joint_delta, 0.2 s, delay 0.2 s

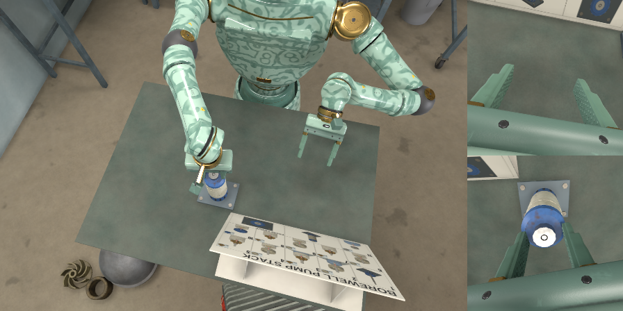R joints 127 -5 -120 34 -89 113 -14, 653 -52 1003, -1 0 -100, 18 -98 0, 44. L joints 66 56 -48 143 78 -113 -80, 509 219 929, 71 -6 -70, -8 -100 1, 78. Torso joints 202. Base. Camera 926 101 1821, -38 -12 -92, -24 97 -3

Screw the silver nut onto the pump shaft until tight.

R499504507504497498041500 L500500500500500501500500 B500500500
